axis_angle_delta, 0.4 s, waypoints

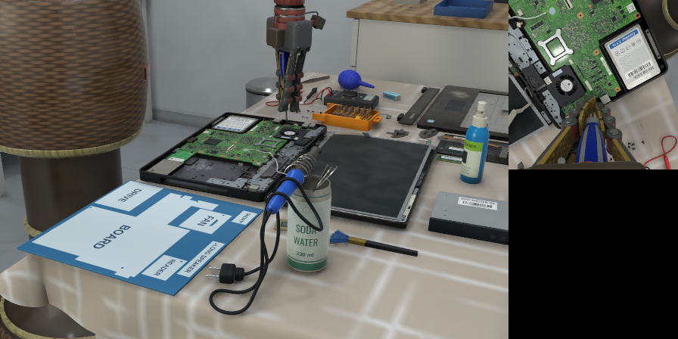R 517 -136 64, -1 0 -100, -63 78 0, 11. Base. Camera 416 -1443 457, 2 92 -39, 100 -2 1

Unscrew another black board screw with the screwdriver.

position: 0.1 -0.1 -0.1; rotation: 0.00 0.00 1.00 54.0; gripper: 0.1
base: 0.0 0.0 0.0
